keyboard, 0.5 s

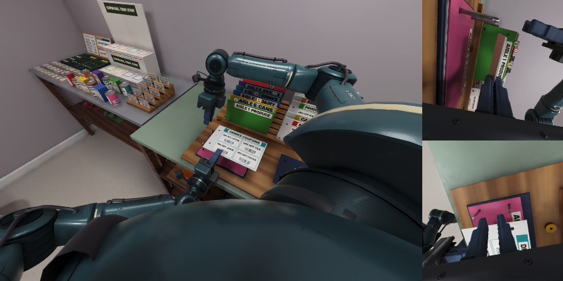R -11 371 431, -15 99 -7, 50 14 85, 16. L 27 429 313, 49 0 87, 0 -100 0, 2. Base. Head -35 49. Camera 514, 0 75 66, 100 0 0

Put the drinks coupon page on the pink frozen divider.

R> d23 r15 w12 i1 j1 L> a11 f1 w6 x2
